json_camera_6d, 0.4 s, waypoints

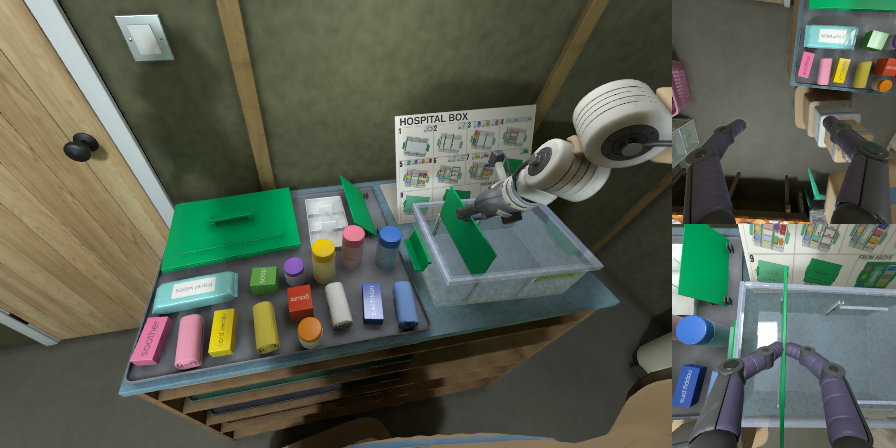R 288 -15 591, -4 23 97, 99 -9 7, 0, tips 0 -7 144, 0 7 145. L -441 45 253, 0 70 72, 95 -22 22, 91, tips 0 54 146, 0 -53 147. Base. Head -18 46. Camera 598, 0 -69 -72
{"right": {"position": [0.288, -0.015, 0.591], "rotation": [-0.105, -0.968, 0.229, 0.994, -0.093, 0.065], "gripper": 0.000, "thumb": [0.000, -0.007, 0.144], "index": [0.000, 0.007, 0.145]}, "left": {"position": [-0.441, 0.045, 0.253], "rotation": [-0.308, -0.684, 0.661, 0.951, -0.221, 0.215], "gripper": 0.091, "thumb": [0.000, 0.054, 0.146], "index": [0.000, -0.053, 0.147]}, "base": [0.000, 0.000, 0.000], "head": [-0.314, 0.801]}

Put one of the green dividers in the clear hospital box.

{"right": {"position": [0.288, 0.019, 0.626], "rotation": [-0.105, -0.968, 0.229, 0.994, -0.092, 0.066], "gripper": 0.000, "thumb": [0.000, 0.014, 0.132], "index": [0.000, -0.025, 0.124]}, "left": {"position": [-0.442, 0.045, 0.253], "rotation": [-0.308, -0.684, 0.661, 0.951, -0.221, 0.215], "gripper": 0.092, "thumb": [0.000, 0.055, 0.146], "index": [0.000, -0.054, 0.147]}, "base": [0.000, 0.000, 0.000], "head": [-0.314, 0.802]}
